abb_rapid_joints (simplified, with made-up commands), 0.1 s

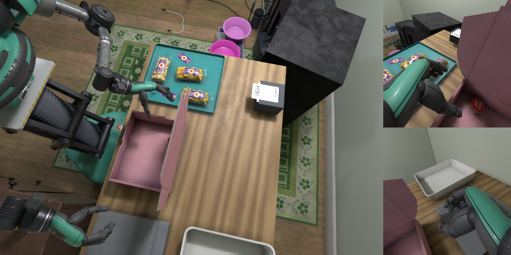R joints -10 27 22 133 27 -69 69, 460 -338 1044, 54 46 -71, 66 -75 1, 34, tips 15 22 125, 21 71 125, 4 71 125, -12 72 122, -28 74 109. L joints 37 31 -59 117 -5 -92 126, 503 66 977, 52 -38 -77, -59 -80 -1, 92, tips 15 7 124, 21 -100 125, 4 -100 125, -12 -100 121, -28 -100 104. Torso joints 333. Base. Camera 679 -238 1703, -5 32 -95, 98 21 2
T_ROB_R: MoveAbsJ [-10.0,27.3,21.6,133.3,27.2,-69.4,68.6], v10, fine, tool0;
T_ROB_R: g_MoveTo 34.1;
T_ROB_R: Set_thumb [14.8,22.4,124.7];
T_ROB_R: Set_index [21.0,71.5,125.2];
T_ROB_R: Set_middle [4.1,71.5,125.2];
T_ROB_R: Set_ring [-12.4,71.6,121.7];
T_ROB_R: Set_little [-27.6,73.9,109.0];
T_ROB_L: MoveAbsJ [37.1,30.9,-58.8,117.3,-4.8,-91.8,126.0], v10, fine, tool0;
T_ROB_L: g_MoveTo 92.0;
T_ROB_L: Set_thumb [15.4,6.8,124.2];
T_ROB_L: Set_index [21.1,-100.2,125.4];
T_ROB_L: Set_middle [4.4,-100.2,125.4];
T_ROB_L: Set_ring [-12.1,-100.5,121.1];
T_ROB_L: Set_little [-28.2,-100.4,104.3];
Set_torso [332.6];
Set_base [0.0,0.0,0.0];

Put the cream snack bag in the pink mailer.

T_ROB_R: MoveAbsJ [-10.1,27.3,21.6,133.1,27.1,-69.3,68.6], v20, fine, tool0;
T_ROB_R: g_MoveTo 34.6;
T_ROB_R: Set_thumb [14.8,22.4,124.8];
T_ROB_R: Set_index [21.0,71.5,125.1];
T_ROB_R: Set_middle [4.1,71.4,125.2];
T_ROB_R: Set_ring [-12.4,71.3,121.7];
T_ROB_R: Set_little [-27.6,73.8,109.0];
T_ROB_L: MoveAbsJ [34.6,40.4,-55.8,124.2,0.8,-85.7,122.4], v400, fine, tool0;
T_ROB_L: g_MoveTo 91.8;
T_ROB_L: Set_thumb [15.3,6.9,124.1];
T_ROB_L: Set_index [21.1,-99.6,126.0];
T_ROB_L: Set_middle [4.4,-100.0,125.4];
T_ROB_L: Set_little [-28.1,-100.4,104.6];
Set_torso [333.6];
Set_base [0.1,-0.1,0.0];
